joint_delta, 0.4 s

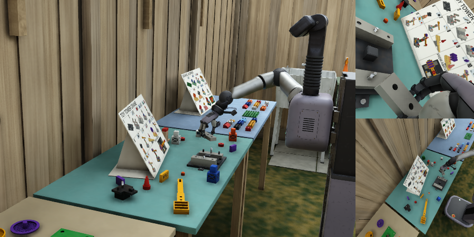R joints 129 62 38 111 -75 -32 -6, 495 -175 90, 0 -1 -100, 74 68 0, 27, tips 13 18 104, 20 58 105, 5 57 106, -9 36 47. Torso joints 659. Base. Camera 70 1680 651, 29 -93 -25, -95 -31 4

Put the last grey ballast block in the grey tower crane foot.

R367463655442750362031485t501519495i499490497m500490497 B500500500
